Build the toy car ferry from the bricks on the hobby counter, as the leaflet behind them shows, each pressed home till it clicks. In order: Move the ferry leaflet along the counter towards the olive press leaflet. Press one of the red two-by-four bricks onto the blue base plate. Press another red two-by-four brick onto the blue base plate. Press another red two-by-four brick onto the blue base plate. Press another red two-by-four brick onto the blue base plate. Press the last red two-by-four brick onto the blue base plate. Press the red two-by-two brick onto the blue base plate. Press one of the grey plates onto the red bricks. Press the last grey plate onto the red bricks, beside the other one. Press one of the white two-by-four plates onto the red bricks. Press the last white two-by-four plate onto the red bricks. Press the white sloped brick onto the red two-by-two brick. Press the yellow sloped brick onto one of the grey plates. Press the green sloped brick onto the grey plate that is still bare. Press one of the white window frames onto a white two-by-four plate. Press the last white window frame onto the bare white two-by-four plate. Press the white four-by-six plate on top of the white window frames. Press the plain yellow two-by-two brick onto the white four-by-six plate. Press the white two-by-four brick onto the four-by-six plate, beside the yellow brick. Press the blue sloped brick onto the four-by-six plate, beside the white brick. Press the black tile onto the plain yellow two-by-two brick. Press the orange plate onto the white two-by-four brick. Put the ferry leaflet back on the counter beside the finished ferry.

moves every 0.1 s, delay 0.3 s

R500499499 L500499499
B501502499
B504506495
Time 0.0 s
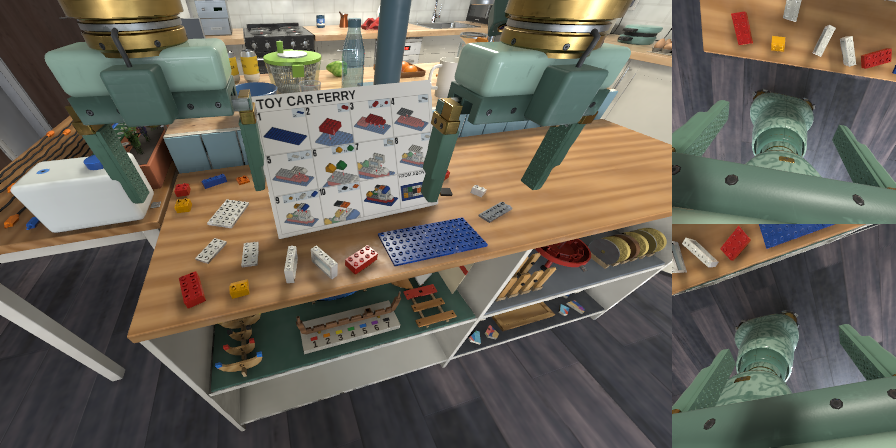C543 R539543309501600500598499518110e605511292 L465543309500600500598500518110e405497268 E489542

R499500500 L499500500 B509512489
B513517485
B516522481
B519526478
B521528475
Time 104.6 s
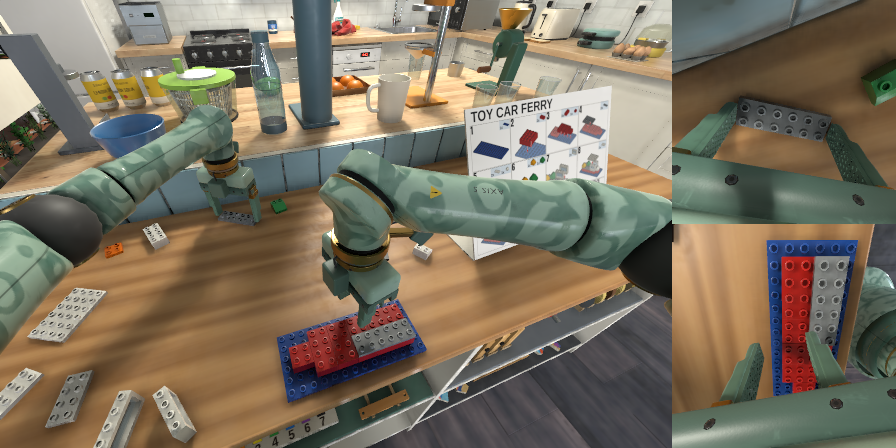C542 R507596305500600500553500415046e578544290 L440608376500600500598500478089e414556308 E510542

hold
hold
L500500499
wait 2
R517498495e516503496 L502482498500505500500
R535497491 L506466494500511500500
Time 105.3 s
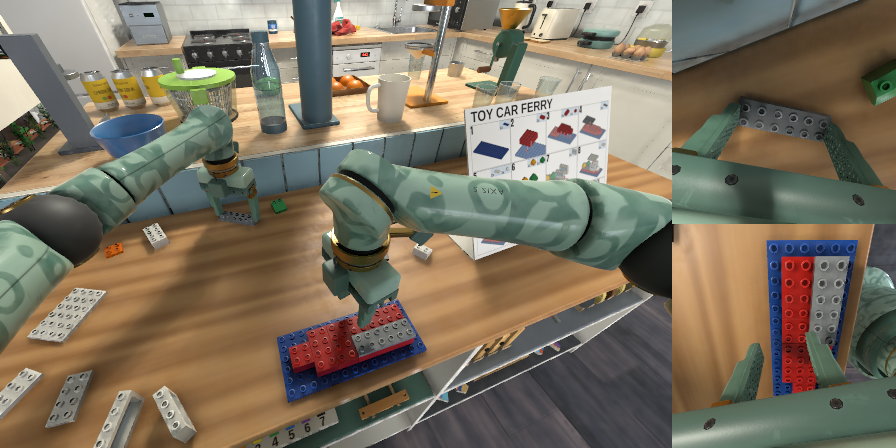C542 R507596305500600500553500415046e578544290 L440608376500600500598500478088e414557308 E510542

R550497488 L522463480500520500500
R557496486 L535471467500530500500
R560496484 L541482462499536500500
R560496485 L541490462498538500500
R556496486e546497462 L540494464498539500500
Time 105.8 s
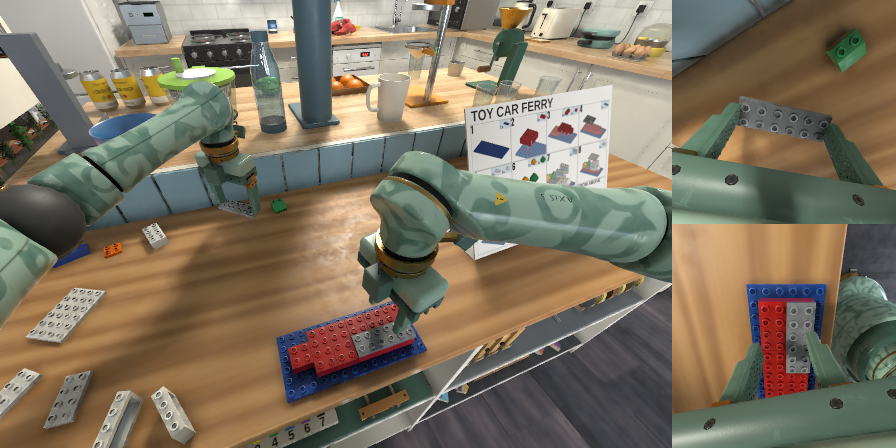C542 R526595301499600501553501415046e596544283 L448595368500600502587501451088e410552307 E510542

R550496487e538498463 L538496465499539500500
R540497489 L536498466499539500500
R529498492 L535499467499540500500
R516499496 L535498468499540500500
L535497468499539500500
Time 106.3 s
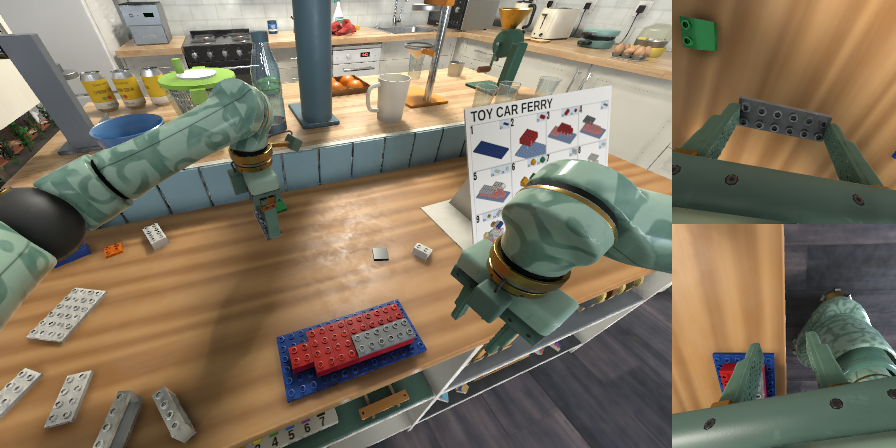C542 R553593294499600500553501415046e619542264 L468591349500600501535501406088e412554308 E510542

R501499499500500499500 L534498469499539500500e521508505
L535498468499539500500e522503505
L536498467500538500500e524500505
L537497466500538500500e526498505
L541499462499538500500e531499505
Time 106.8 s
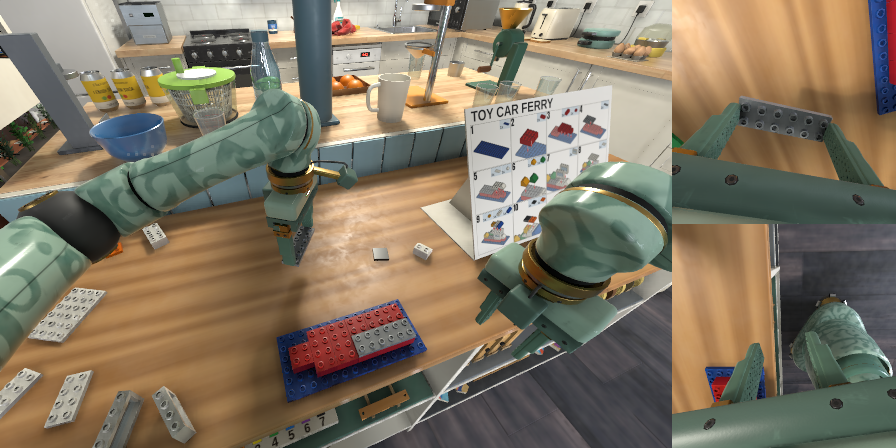C542 R557593293500600500553500415046e622542260 L487591332500600500462500407088e422556310 E510542

R500500500 L542500461499537500500
L541503462500533499500e537503502
L537507466500526499500e534504499
L526513476500516499500
L516516485500508500500
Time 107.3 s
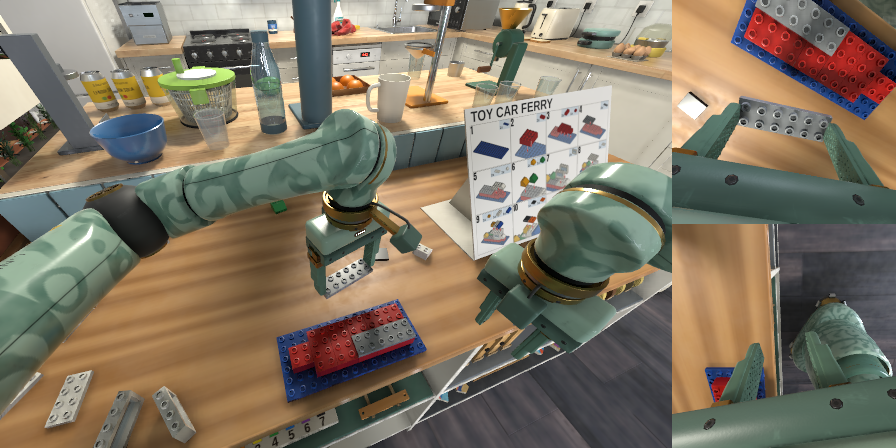C542 R557593293500600500553500415046e622542260 L508591313499600500412500453088e439556313 E510542

L507512493
hold
L500500500500500499500
hold
hold
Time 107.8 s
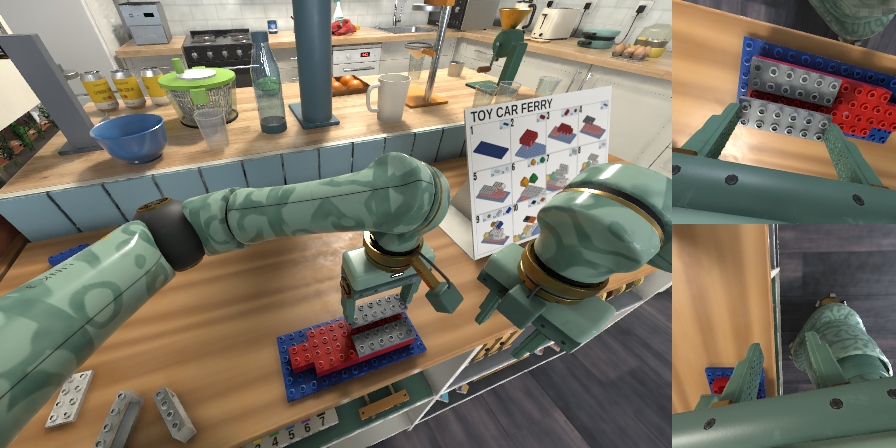C542 R557593293500600500553500415046e622542260 L516597306500600500406500467088e447561311 E510542

L499502498
L498505496500501500500
L498508497
L499508498
L500506500
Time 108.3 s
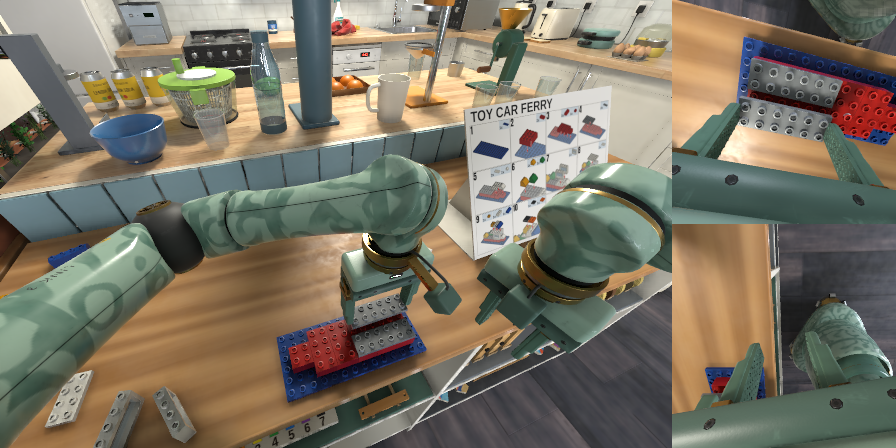C542 R557593293500600500553500415046e622542260 L516598305500600500405500468088e447562311 E510542

L500503500
L499501499
L499501498
L500501498
L501501498
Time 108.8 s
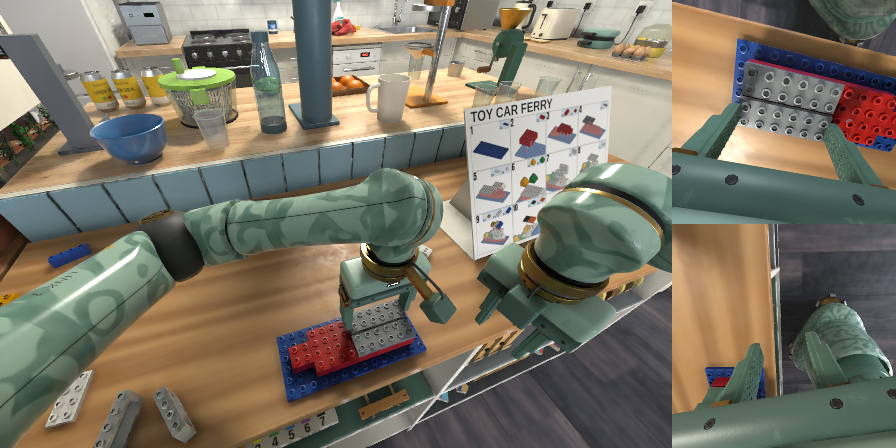C542 R557593293500600500553500415046e622542260 L516600305501600500405501468088e446565310 E510542

hold
L501501500
hold
L500501500
L499501500
hold
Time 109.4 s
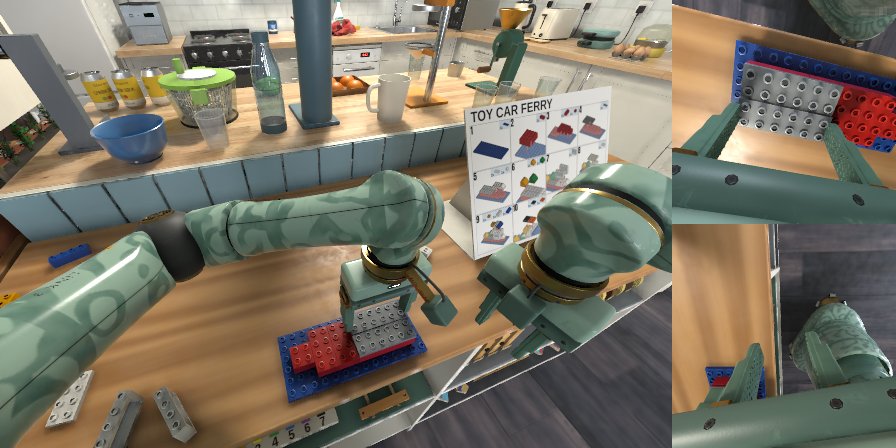C542 R557593293500600500553500415046e622542260 L516601305500600500405500468088e447565310 E510542

hold
L499504500
L499508500
L499513500
L499517500
L499517500
L499512500
L499506500
L499501500
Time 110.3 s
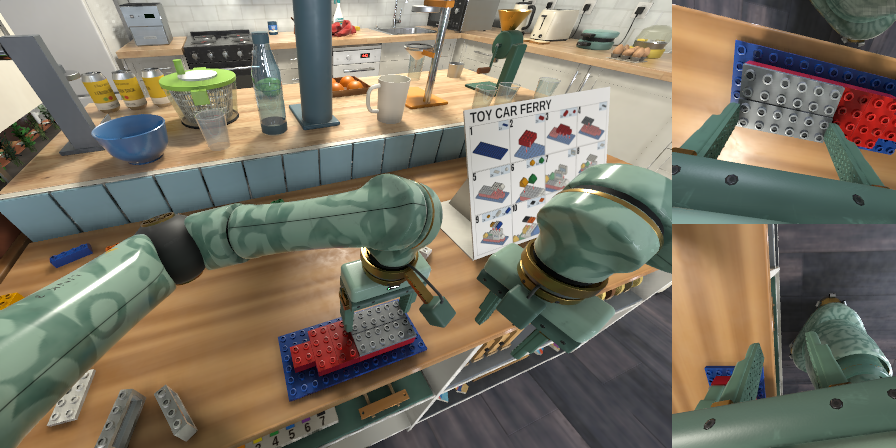C542 R557593293500600500553500415046e622542261 L517602305501600500405501468089e447566310 E510542

L499498500
L499497500
hold
L500498499500500500510
L500499500500500500508
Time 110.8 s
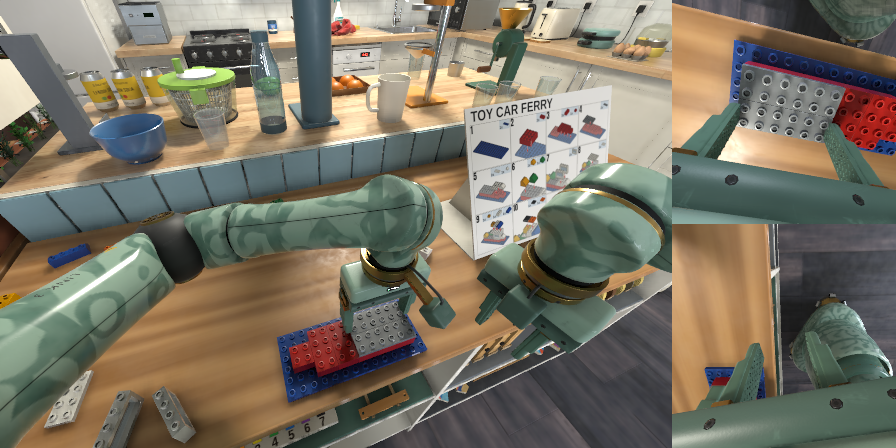C542 R557593293500600500553500415046e622542260 L516602304500600500405500468088e446565310 E510542

hold
hold
L500500499
hold
hold
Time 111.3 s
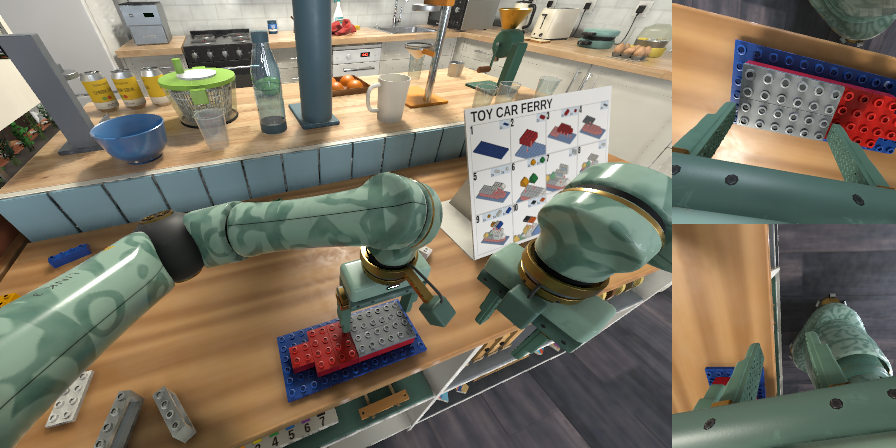C542 R557593293500600500553500415046e622542260 L516601305500600500405500468096e446565310 E510542

hold
R500496500500495500500 L500492500500504500500e502498501
R500494500500489500500 L500485500500508500460
R500493499500488500500 L500486499500510500460
R500494499500491500500 L500491499500510501460
R499496499500495500500 L500495499500506501488
R500499500500498500500 L500498499500502500500
R500500500
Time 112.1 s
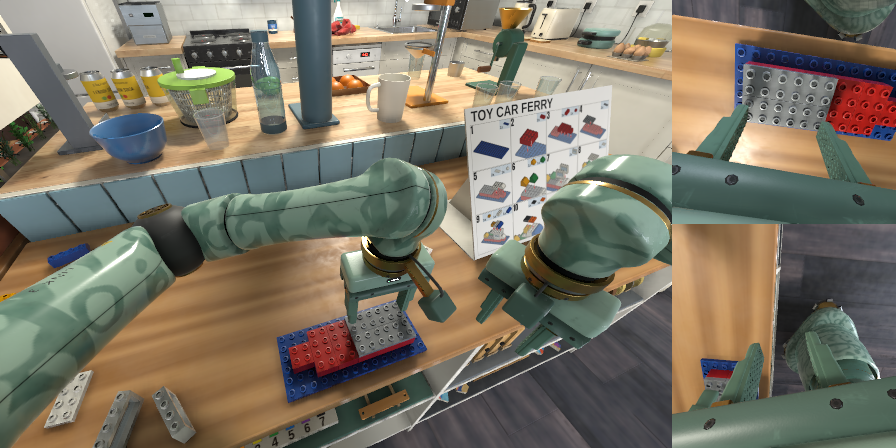C542 R557591293500600500564500423046e622539260 L516597304500600500402500479057e447562311 E510542

hold
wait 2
B499502503
B497510513
B494520527
B491529542
